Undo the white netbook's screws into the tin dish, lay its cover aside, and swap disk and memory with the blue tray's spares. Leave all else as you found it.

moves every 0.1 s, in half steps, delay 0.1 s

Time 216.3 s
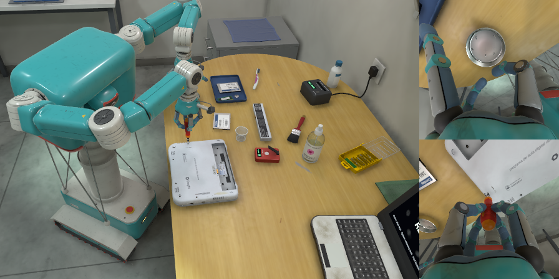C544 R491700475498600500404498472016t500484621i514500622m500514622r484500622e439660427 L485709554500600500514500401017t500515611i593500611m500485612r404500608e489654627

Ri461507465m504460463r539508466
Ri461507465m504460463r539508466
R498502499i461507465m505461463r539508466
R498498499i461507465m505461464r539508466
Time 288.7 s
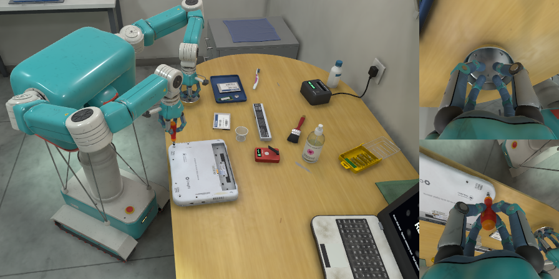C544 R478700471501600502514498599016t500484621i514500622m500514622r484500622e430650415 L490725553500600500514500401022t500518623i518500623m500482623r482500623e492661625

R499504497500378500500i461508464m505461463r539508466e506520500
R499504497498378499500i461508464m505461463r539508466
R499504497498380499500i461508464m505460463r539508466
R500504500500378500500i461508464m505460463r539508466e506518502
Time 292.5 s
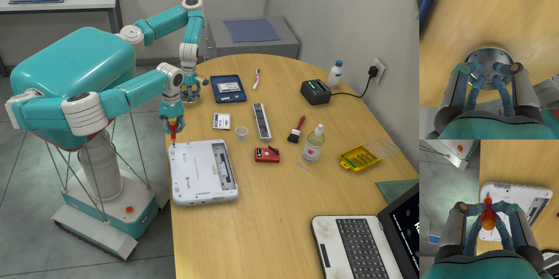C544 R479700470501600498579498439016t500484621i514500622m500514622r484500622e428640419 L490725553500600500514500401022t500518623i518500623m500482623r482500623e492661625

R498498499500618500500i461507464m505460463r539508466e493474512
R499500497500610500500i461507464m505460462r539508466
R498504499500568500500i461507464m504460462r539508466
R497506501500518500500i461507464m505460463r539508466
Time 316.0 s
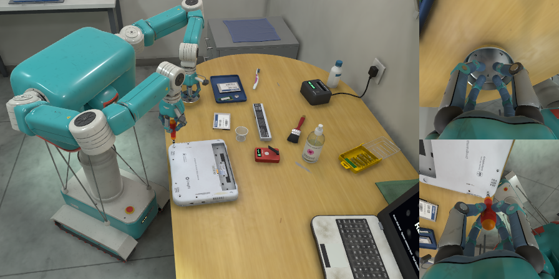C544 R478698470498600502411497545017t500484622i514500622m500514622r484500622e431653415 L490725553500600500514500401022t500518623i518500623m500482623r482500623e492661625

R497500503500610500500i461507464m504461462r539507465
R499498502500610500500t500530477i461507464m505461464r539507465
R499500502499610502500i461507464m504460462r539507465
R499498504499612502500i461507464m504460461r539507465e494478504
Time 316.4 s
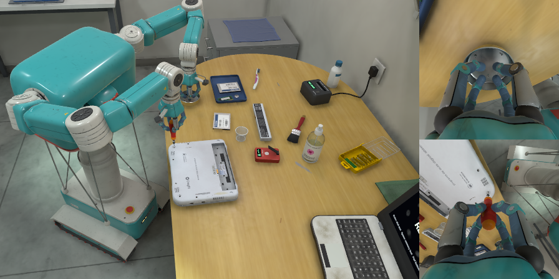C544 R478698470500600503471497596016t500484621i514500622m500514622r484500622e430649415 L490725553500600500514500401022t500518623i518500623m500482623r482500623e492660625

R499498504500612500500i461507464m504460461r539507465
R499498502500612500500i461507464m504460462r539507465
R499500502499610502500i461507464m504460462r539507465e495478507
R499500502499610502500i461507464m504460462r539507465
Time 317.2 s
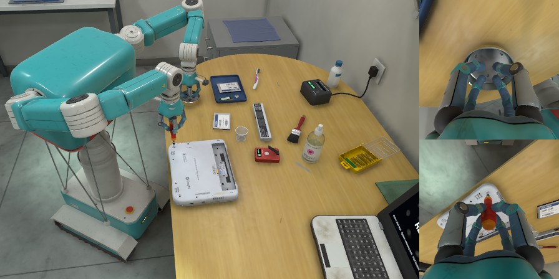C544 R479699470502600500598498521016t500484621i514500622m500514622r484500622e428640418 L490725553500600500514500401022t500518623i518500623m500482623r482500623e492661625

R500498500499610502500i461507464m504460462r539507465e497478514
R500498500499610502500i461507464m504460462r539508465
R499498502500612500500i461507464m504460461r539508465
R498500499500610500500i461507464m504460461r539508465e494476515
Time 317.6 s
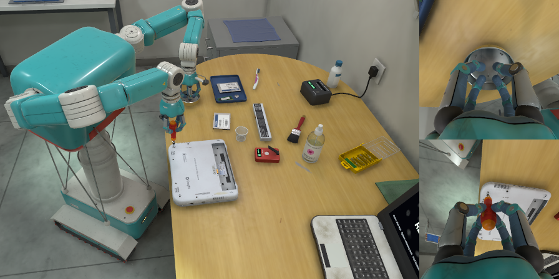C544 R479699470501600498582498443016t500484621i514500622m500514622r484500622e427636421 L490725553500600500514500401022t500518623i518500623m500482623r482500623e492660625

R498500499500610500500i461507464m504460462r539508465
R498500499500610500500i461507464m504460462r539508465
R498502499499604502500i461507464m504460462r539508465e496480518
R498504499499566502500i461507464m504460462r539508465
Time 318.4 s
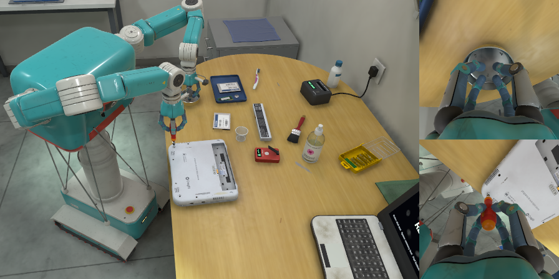C544 R479700470500600498518498402016t500484621i514500622m500514622r484500622e426630425 L490725553500600500514500401022t500518623i518500623m500482623r482500623e492661625

R498506499500378500500i461507464m505461463r539508465
R496506500500378500500i461507465m504460463r539508466
R497506501500378500500i461507464m504460462r539508465e504526482
R497506501500376500500i461507465m504460463r539508466
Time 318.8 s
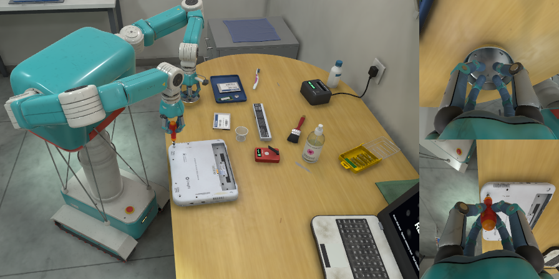C544 R479700471502600499587498450016t500484621i514500622m500514622r484500622e427636421 L490725553500600500514500401022t500518623i518500623m500482623r482500623e492661625

R497504501500378500500i461507464m504460462r539508465
R496504499500378500500i461507464m504460462r539508465e504532482
R496504499501378498500i461507464m504460462r539508465
R496504499501378498500i461507465m504460463r539508466e504524489
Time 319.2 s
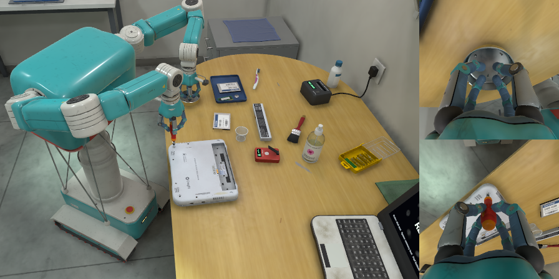C544 R479700471502600501594498535016t500484621i514500622m500514622r484500622e428641418 L490725553500600500514500401022t500518623i518500623m500482623r482500623e492661625

R496504499500376500500t500529478i461507465m504460463r539508466
R496504499498376499500i461507464m504460462r539508465
R499504497498378499500i461507465m504460462r539508466
R499504497500378500500i461507465m504460462r539508466e506522496
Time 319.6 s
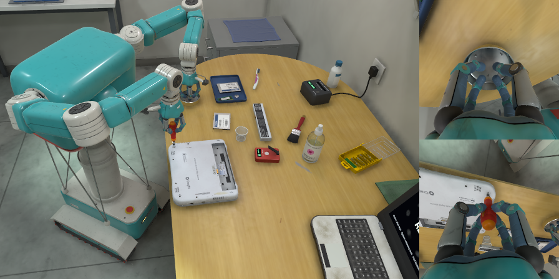C544 R478700471501600502532498595016t500484621i514500622m500514622r484500622e429646416 L490725553500600500514500401022t500518623i518500623m500482623r482500623e492661625

R499504497500378500500i461507465m504460463r539508466
R499504497501378498500i461507464m504460462r539508465
R499504497501378498500i461507465m504460462r539508466
R499504497500378500500i461507465m504460462r539508466e506520500
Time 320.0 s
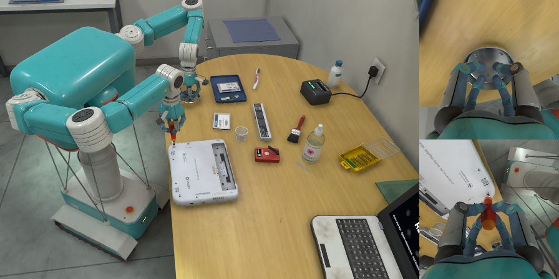C544 R478700470499600503447497585016t500484621i514500622m500514622r484500622e430650415 L490725553500600500514500401022t500518623i518500623m500482623r482500623e492660625

R499504497498378499500i461507465m504460463r539508466
R501504498499378497500i461507465m504460462r539508466
R501504498501376498500i461507465m504460462r539508466e507520503
R501504498500378500500i461508465m504460463r539508466
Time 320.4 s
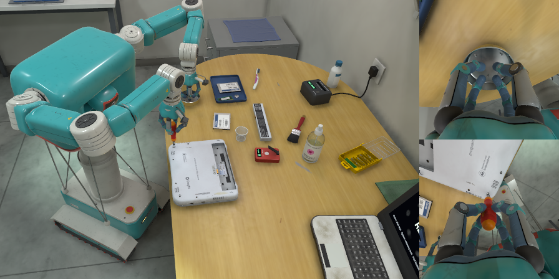C544 R478700470498600501401498513016t500484621i514500622m500514622r484500622e431654415 L490725553500600500514500401022t500518623i518500623m500482623r482500623e492660625

R500502500500386500500i461508464m504460462r539508465
R500500500500420500500i461508465m504460462r539508466e502504501
R500496500500460500500i461508465m504460462r539508466
R498494499i461508465m504460462r539508466
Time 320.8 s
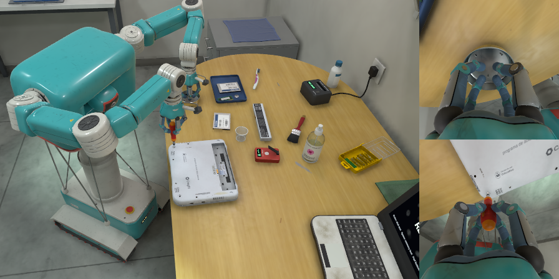C544 R478700470498600499414498449016t500484621i514500622m500514622r484500622e432656416 L490725553500600500514500401022t500518623i518500623m500482623r482500623e492661625

R498492499t500527480i463508468m505462465r537509469
R498488499t500523485i469509477m506467474r531510478
R499484502t500522486i470509479m506467475r530510480
R499484502i470509478m505464470r530510479
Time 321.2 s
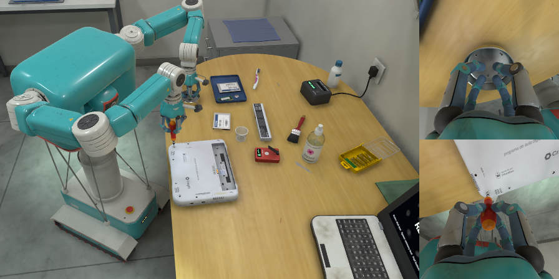C544 R478699470497600499416498446017t500484622i514500622m500515622r484500622e432655416 L490725553500600500514500401022t500518623i518500623m500482623r482500623e492661625

R497486501i470509478m505464469r530509479
R498490499i470509478m505464469r530509479
Ri470509478m505464469r530509479
Ri470509478m505464469r530509479
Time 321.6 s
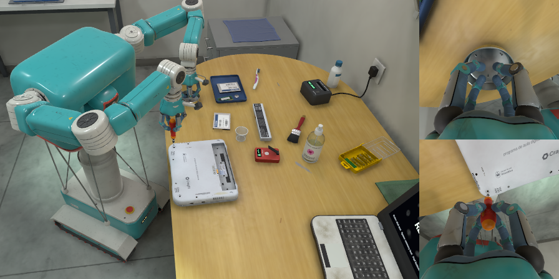C544 R478697470497600499416498446017t500484622i514500622m500514622r484500622e432654416 L490725553500600500514500401022t500518623i518500623m500482623r482500623e492660625

Ri470509478m505464469r530509479
R497496501i470509478m505464469r530509479
R497490501i470509478m505464469r530509479
R499482504501502498500i470509478m505464469r530509479
R496474516504514495500i470509478m505464469r530509479
R494470532509528493500i470509478m505464469r530509479
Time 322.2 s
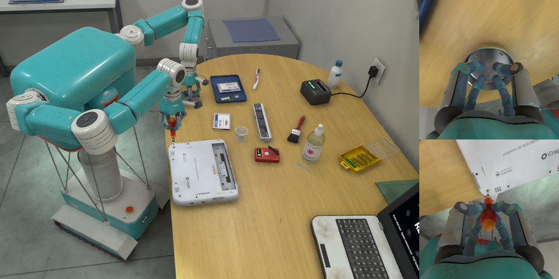C544 R478695470498600500416498446017t500484622i514500622m500514622r484500622e432653417 L490725553500600500514500401022t500518623i518500623m500482623r482500623e492661625

R492478548516544491500i470509478m505464469r530509479
R490492560523556489500i470509478m505464469r530509479
R488498566527562491500i470509478m505464469r530509479
R488496566528564493500i470509478m505464469r530509479e500500500
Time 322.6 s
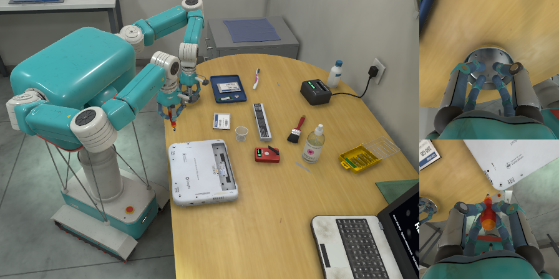C544 R477692480506599510404508474017t500484622i514500622m500514622r484500622e432652417 L490725553500600500514500401022t500518623i518500623m500482623r482500623e492661625

R489496569529564496500i470509478m505464469r530509479e501498503
R490498567533562497500i470509478m505464469r530509479e502504501
R490498567536560501500i470509478m505464469r530509479e504510501
R490498567537560503500i470509478m505464469r530509479e505508504
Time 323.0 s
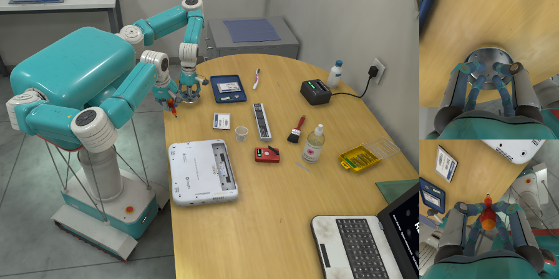C544 R475691495518595527403512523017t500484622i514500622m500514622r484500622e432653417 L490725553500600500514500401022t500518623i518500623m500482623r482500623e492660625

R490498567538558506500i470509478m505464470r530509479
R488498566540556508500i470509478m505464470r530509479
R489504562541554511500i470509478m505464470r530509479
R492510561542552514500i470509478m505464469r530509479
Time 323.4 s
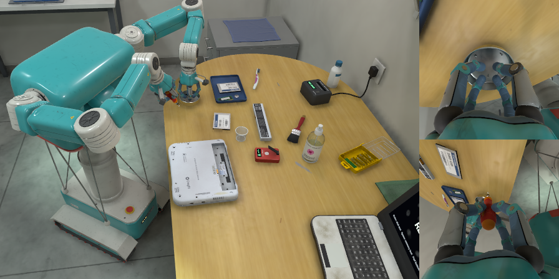C544 R473692509529586542422496563017t500484622i514500622m500514622r484500622e434655419 L490725553500600500514500401022t500518623i518500623m500482623r482500623e492661625

R493520559546552515500i470509478m505464470r530509479
R493530557546550515500i470509478m505464470r530509479
R499538555545546517500i470509478m505464470r530509479
R503544555541538515500i470509478m505464470r530509479
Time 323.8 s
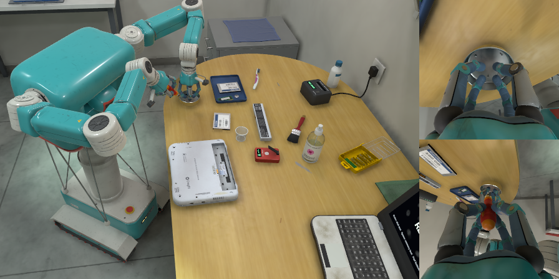C544 R472696522539574555452466581017t500484622i514500622m500514622r484500622e437662422 L490725553500600500514500401022t500518623i518500623m500482623r482500623e492661625

R510542547526524510500i470509478m505464470r530509479
R518536539513510505500i470509478m505464470r530509479
R522530532504504501500i470509478m505464470r530509479
R520528527i470509478m505464470r530509479
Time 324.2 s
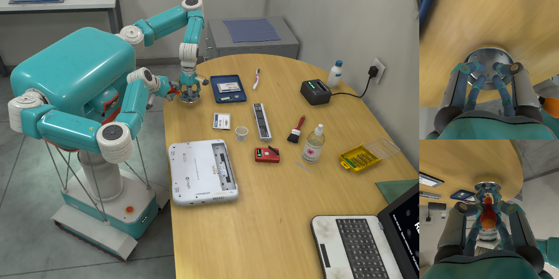C544 R474705533544565561470446579017t500484622i514500622m500514622r484500622e440675428 L490725553500600500514500401022t500518623i518500623m500482623r482500623e492661625

R516524521i470509478m505464470r530509479
R513518518i470509478m505464470r530509479
R511516517500500500500i470509478m505464470r530509479
R510514514i470509478m505464470r530509479
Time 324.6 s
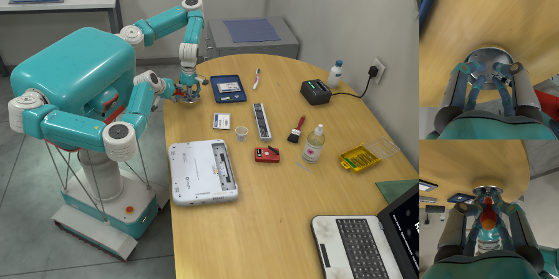C544 R478711538544565561471446579017t500484622i514500622m500514622r484500622e442679434 L490725553500600500514500401022t500518623i518500623m500482623r482500623e492661625

R505506508i470509478m505464470r530509479
Ri470509478m505464470r530509479
Ri470509478m505464470r530509479
Ri470509478m505464470r530509479
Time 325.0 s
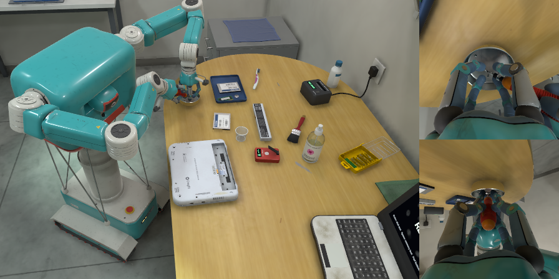C544 R479713540544566561471446579017t500484622i514500622m500514622r484500622e442681436 L490725553500600500514500401022t500518623i518500623m500482623r482500623e492661625

Ri470509478m505464470r530509479 Lt500495500i496500500m500504500r504500500
R499498502i470509478m505464470r530509479 Lt500494500i495500500m500505500
Ri470509478m505464470r530509479 Lt500494500m500505500r505500500
Ri470509478m505464470r530509479 Lt500494500i495500500m500505500r505500500
Ri470509478m505464470r530509479 Lt500494500i495500500m500505500r505500500
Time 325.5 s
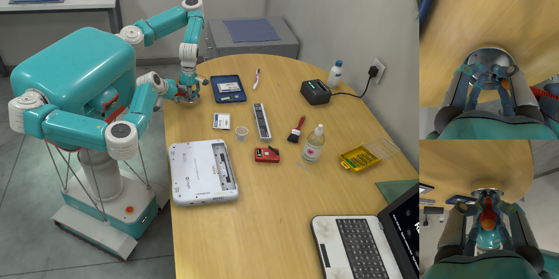C544 R479713540544566561471446579017t500484622i514500622m500514622r484500622e442681436 L490725553500600500514500401012t500512624i514500623m500487623r486500623e492661625

Ri470509478m505464470r530509479 Lt500500499i495500500m500505500r505500500
Ri470509478m505464470r530509479 Li495500500m500506500r501500500
Ri470509478m505464470r530509479 Li495500500m500501500
Ri470509478m505464470r530509479 Li494500499r499500499
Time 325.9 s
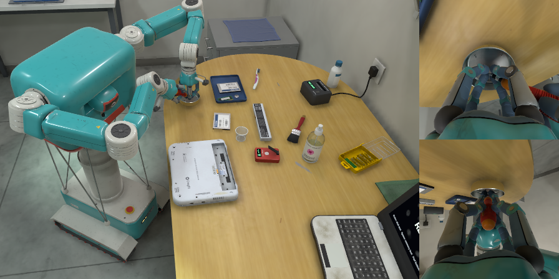C544 R479713540544565561471446579017t500484622i514500622m500514622r484500622e442681436 L490725553500600500514500401007t500512623i509500624m500491624r489500624e492661625

Ri470509478m505464470r530509479 Lt500498499i498500498m500503498r504500498
Ri470509478m505464470r530509479 Lm500504498
Ri470509478m505464470r530509479 Lr504500499
Ri470509478m505464470r530509479 Li499500499m500503499
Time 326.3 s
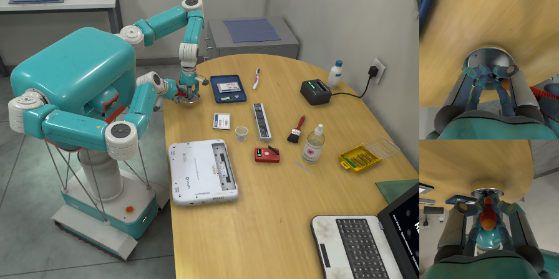C544 R479713540544565561471446579017t500484622i514500622m500514622r484500622e442681436 L490725553500600500514500401006t500511623i507500623m500492623r489500623e492661625

Ri470509478m505464470r530509479
Ri470509478m505464470r530509479
Ri470509478m505464470r530509479 Lr502500499
Ri470509478m505464470r530509479
Ri470509478m505464470r530509479
R496496499i470509478m505464470r530509479
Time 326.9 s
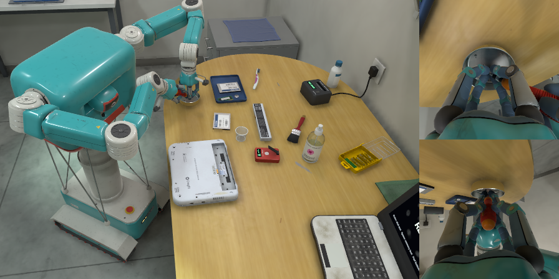C544 R479713540544565561471446579017t500484622i514500622m500514622r484500622e442681436 L490725553500600500514500401006t500511623i508500623m500492623r490500624e492661625

R495492496i470509478m505464470r530509479
R495490496i470509478m505464470r530509479
R495490496i470509478m505464470r530509479
R494490493i470509478m505464470r530509479 Lm501501500
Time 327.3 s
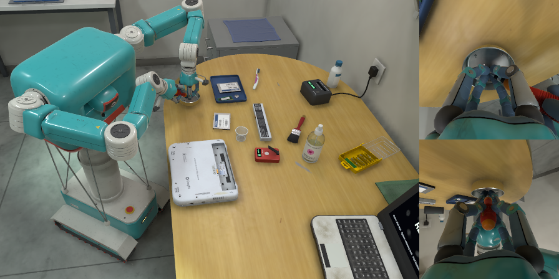C544 R479713539544565561471446579017t500484622i514500622m500514622r484500622e442680435 L490725553500600500514500401005t500511623i507500622m500493623r490500623e492661625

R492490493i470509478m505464470r530509479
R492488493i470509478m505464470r530509479 Lt500501500i502500500m500497500r500500499
R492488493i470509478m505464470r530509479 Lt500505501i507500501m500493500r495500500
R491488490i470509478m505464470r530509479 Lt500507501i510500501m500490500r492500501
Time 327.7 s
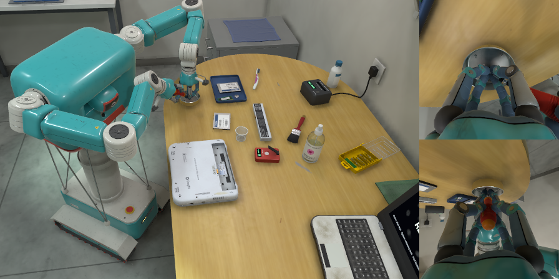C544 R477711538544565561471446579017t500484622i514500622m500514622r484500622e442679434 L490725553500600500514500401005t500511623i507500622m500492623r490500623e492661625

R490488492i470509478m505464470r530509479 Lr492500501
R493490495i470509478m505464470r530509479 Lt500503500
R498494499i470509478m505464470r530509479 Lr498500500
Ri470509478m505464470r530509479
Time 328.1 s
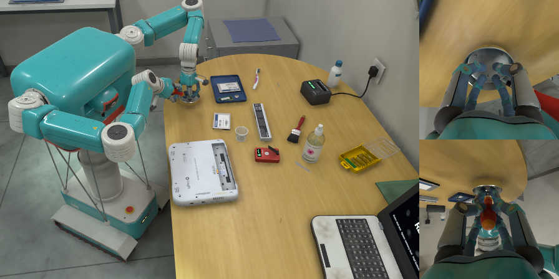C544 R476709536544566561471446579017t500484622i514500622m500514622r484500622e441678432 L490725553500600500514500401020t500517623i516500623m500483623r483500623e492661625

Ri470509478m505464470r530509479
R498496499i470509478m505464470r530509479
R495492496t500523485i470509478m505464470r530509479
R491486490i470509478m505464470r530509479
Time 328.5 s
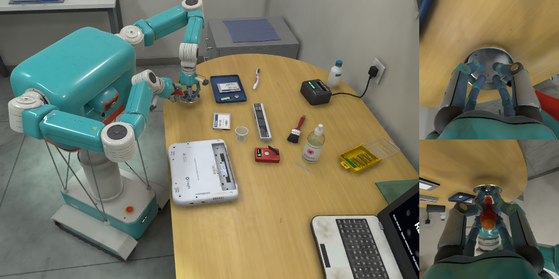C544 R476709536544566561471446579017t500484622i514500622m500514622r484500622e441678432 L490725553500600500514500401022t500517623i517500623m500482624r483500623e492661625

R484474481i470509478m505464470r530509479
R477464470502504505500i470509478m505464470r530509479
R479456454508522524500i470509478m505464470r530509479
R488454442514540544500i470509478m505464470r530509479
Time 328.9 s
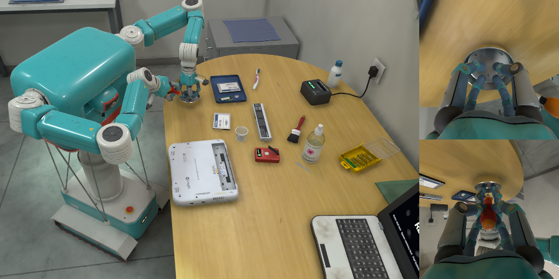C544 R473703530544566561476444579017t500484622i514500622m500514622r484500622e440675427 L490725553500600500514500401022t500517623i517500623m500482624r483500623e492661625

R495458438516552553500i470509478m505464470r530509479
R500466442518558556500i470509478m505464470r530509479
R504470444518564556500i470509478m505464470r530509479e488476481
R504474444514568554500i470509478m505464470r530509479
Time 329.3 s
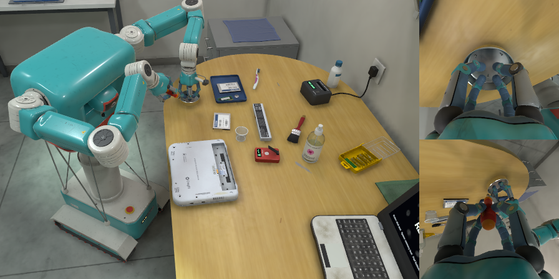C544 R472695517538576552531436570017t500484622i514500622m500514622r484500622e437672421 L490725553500600500514500401022t500517623i517500623m500482624r483500623e492661625

R505478442513568552500i470509478m505464470r530509479
R505484440513570552500i470509478m505464470r530509479
R506490438511572549500i470509478m505464470r530509479
R506494438510572547500i470509478m505464470r530509479
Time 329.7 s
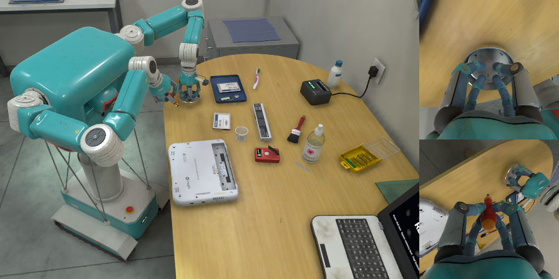C544 R474692504531586541582454534017t500484622i514500622m500514622r484500622e435667417 L490725553500600500514500401022t500517623i517500623m500482624r483500623e492660625

R504496438507574543500i470509478m505464470r530509479
R504496438505578543500i470509478m505464470r530509479
R505498440503578537500i470509478m505465470r530509479
R506498438502580535500i470509478m505465470r530509479
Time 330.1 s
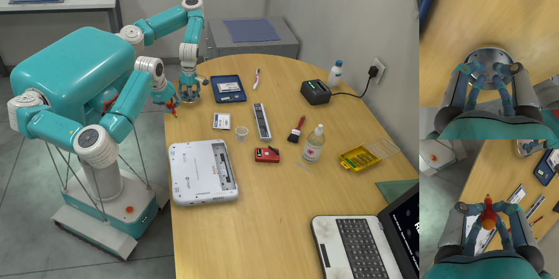C544 R475691490522593530597484480017t500484622i514500622m500514622r484500622e432664413 L490725553500600500514500401022t500517623i517500623m500482624r483500623e492660625

R506498438498580533500i470509478m505465470r530509479e486476486
R504496438497582531500i470509478m505464470r530509479e487474489
R504496439494582528500i470509478m505465470r530509479e488476491
R504498438493584525500i470509478m505465470r530509479e491476495
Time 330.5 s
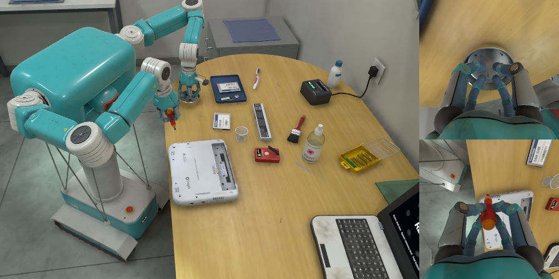C544 R477692476514598517569503428017t500484622i514500622m500514622r484500622e429659410 L490725553500600500514500401022t500517623i517500623m500482624r483500623e492661625

R506496438492584522500i470509478m505465470r530509479
R506498438490584522500i470509478m505465470r530509478
R506502438487584517500i470509478m505465470r530509478
R504508444486580514500i470509478m505465470r530509479e489478496
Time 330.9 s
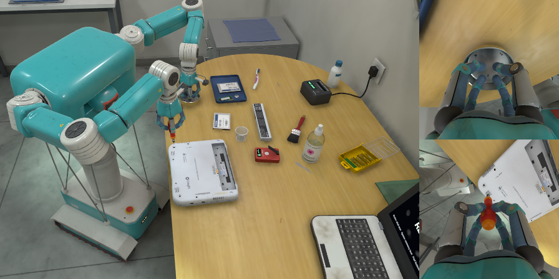C544 R479692462504600504513504401017t500484622i514500622m500514622r484500622e427655409 L490725553500600500514500401022t500517623i517500623m500482624r483500623e492661625

R501526462490552509500i470509478m505465470r530509479e491480496
R501538485495522502500i470509478m505465470r530509478e494500493
R499530497i470509478m505465470r530509478e500510496
Ri470509478m505465470r530509478e499504497
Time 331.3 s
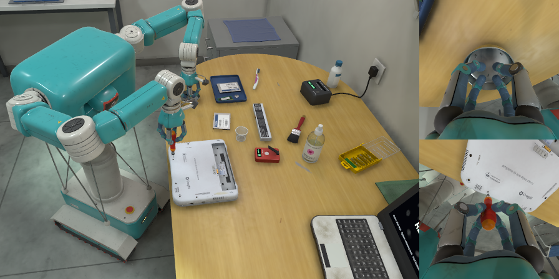C544 R479698455499600498480498402017t500484622i514500622m500514622r484500622e426652408 L490725553500600500514500401022t500517623i517500623m500482624r483500623e492660625

R499498502500500500500i470509478m505465470r530509478
Ri470509478m505465470r530509478
R497498501i470509478m505465470r530509478
R496500500500498500500i470509478m505465470r530509478
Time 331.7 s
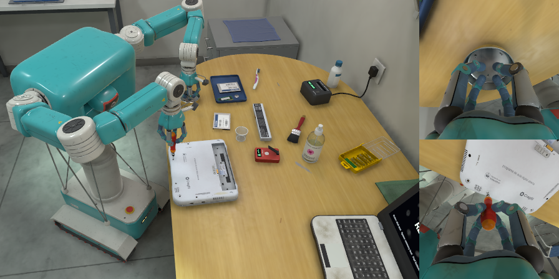C544 R479699455499600498480498402017t500484622i514500622m500514622r484500622e426653408 L490725553500600500514500401022t500517623i517500623m500482624r483500623e492661625

R496502500i470509478m505465470r530509478
R496502500500498500500i470509478m505465470r530509478
R497502501i470509478m505465470r530509478
Ri470509478m505465470r530509478
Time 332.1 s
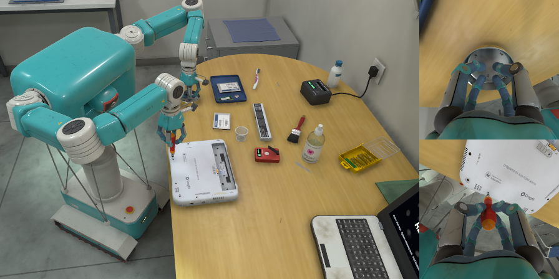C544 R479700455499600498481498402017t500484622i514500622m500514622r484500622e426653408 L490725553500600500514500401022t500517623i517500623m500482624r483500623e492661625

Ri470509478m505465470r530509478
Ri470509478m505465470r530509478
Ri470509478m505465470r530509478
Ri470509478m506465470r530509478
R498498499i470509478m506465471r530509479
R498502499i470509478m506465471r530509479
R498506499i470509478m506465470r530509478
R499506502500492500500t500524484i468508476m505463468r532509476
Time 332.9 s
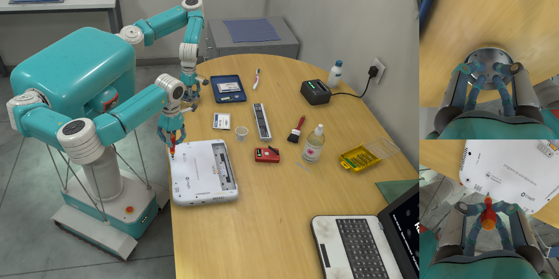C544 R479700455499600498482498402017t500484622i514500622m500514622r484500622e426654408 L490725553500600500514500401022t500517623i517500623m500482624r483500623e492661625

R499508502500452500500t500527481i465508471m505461463r536508472
R499508502500408500500t500529478i462507466m504459459r538508467
R497506501500386500500t500530476i461506464m504459460r539507465
R497506501500380500500i461507464m505461464r539507465
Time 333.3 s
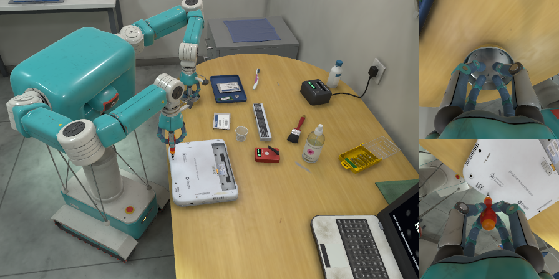C544 R479700455500600498515498401016t500484622i514500622m500514622r484500622e426655407 L490725553500600500514500401022t500517623i517500623m500482624r483500623e492661625

R497504501500380500500i461507464m505461465r539507465e500514496
R497504503500380500500i461507464m505461465r539507465
R497504501498380499500i461507464m505461464r539507465
R497504501498380499500i461507464m505461464r539507465
